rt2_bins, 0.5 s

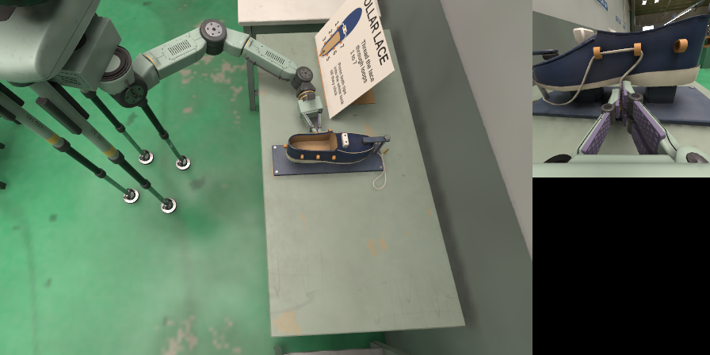R 886 33 53, 40 -91 -8, -91 -40 -9, 2. Base. Camera 809 -526 1024, -7 35 -93, 98 21 0

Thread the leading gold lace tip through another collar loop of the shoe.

0 131 131 128 127 128 123 219 128 128 128
